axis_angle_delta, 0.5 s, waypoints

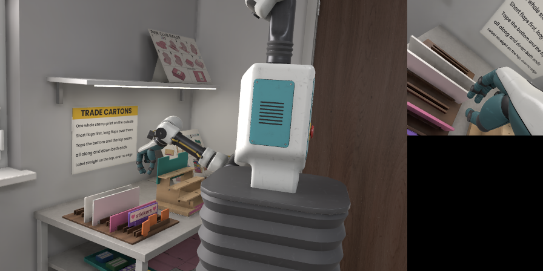R 525 -389 196, 1 0 -100, 97 -24 1, 17, tips 14 31 124, 24 63 126, 5 62 126, -10 39 65, -22 39 59. Base. Camera -114 959 575, 28 -95 -15, -95 -30 6

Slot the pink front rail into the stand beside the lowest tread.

position: -0.2 9.3 -9.7; rotation: 0.07 0.08 -0.99 1.2; gripper: 1.5; thumb: 0.0 0.1 0.1; index: -0.1 -0.1 -0.1; middle: 0.0 0.0 0.0; ring: 0.0 0.1 0.0; little: 0.0 0.0 0.0
base: 0.0 0.0 0.0
